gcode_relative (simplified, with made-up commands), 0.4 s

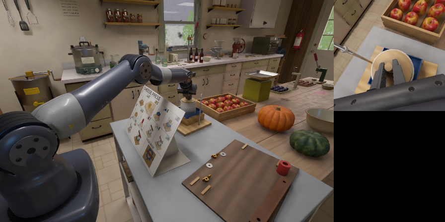R 789 368 176, 48 43 -77, 66 -75 0, 17. Base. Camera 206 -409 541, 43 79 -43, 88 -48 -1

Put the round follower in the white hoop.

G91 G1 X-0.1 Y-0.6 Z-10.3 A0.0 B0.0 C0.0 S10.7
